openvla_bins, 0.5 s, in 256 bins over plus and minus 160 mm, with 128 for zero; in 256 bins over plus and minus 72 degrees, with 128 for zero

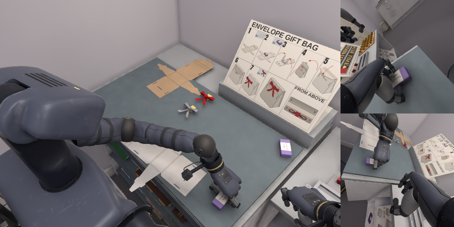R 335 278 691, 8 68 73, -21 -70 68, 20, tips 16 22 106, 17 71 108, 6 43 74, -10 40 66, -21 39 60. L 183 293 860, 8 69 72, -70 -48 53, 26, tips 16 -18 107, 17 -73 108, 6 -45 63, -10 -42 56, -22 -42 51. Base. Camera 1652, -7 -69 -72

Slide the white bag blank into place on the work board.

128 128 128 128 128 128 53 128 128 128 128 128 128 128 128 128 128 128 128 128 128 128 128 128 128 128 128 128 102 126 133 133 127 121 134 128 129 136 128 129 134 128 130 133 128 128 128
